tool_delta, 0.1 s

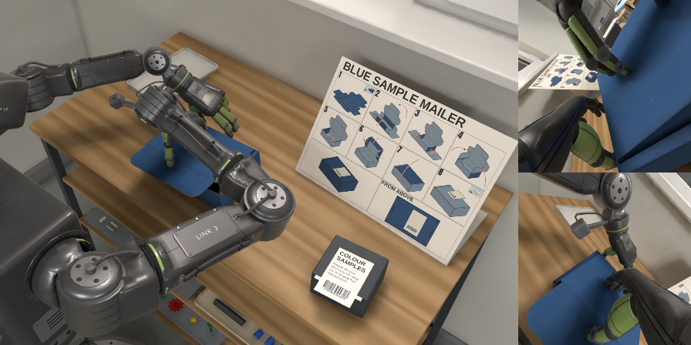R -181 880 889, -2 100 -7, 36 8 93, 82, tips 15 -3 124, 21 94 126, 4 95 125, -12 95 121, -27 94 107. L -110 938 1033, 29 94 16, -81 15 57, 80, tips 15 1 125, 24 -94 125, 6 -95 125, -10 -40 66, -21 -39 60. Base. Camera 999, 0 73 68, 100 0 0

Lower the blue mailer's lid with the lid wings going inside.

R499503513500500500498t500502500i500500500m500500500r500500500l500502499 L500500500500500500500t500500500i500499499m500499499r500500500l500500500 B500500500
